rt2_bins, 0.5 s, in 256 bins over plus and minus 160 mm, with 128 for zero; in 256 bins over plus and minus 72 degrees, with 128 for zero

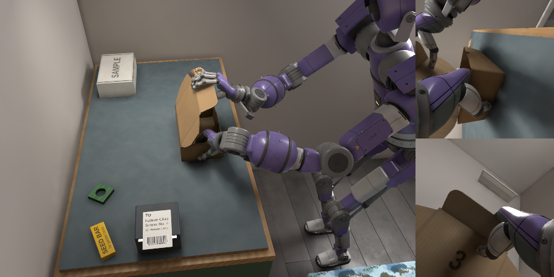R 693 -28 1070, 98 2 -17, 17 1 99, 30, tips 15 24 124, 21 68 124, 4 69 125, -12 70 121. L 697 105 901, 61 -6 -79, 8 100 -1, 3, tips 16 -35 123, 20 -53 125, 4 -53 125, -13 -52 122. Base. Camera 772 963 1796, -9 -72 -69, -99 12 0

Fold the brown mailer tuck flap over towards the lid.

0 96 110 131 128 128 128 186 128 129 128 128 128 129 128 127 128 128 126 128 128 128 128 128 128 128 255 128 128 128 128 128 128 128 130 127 128 128 128 128 128 128
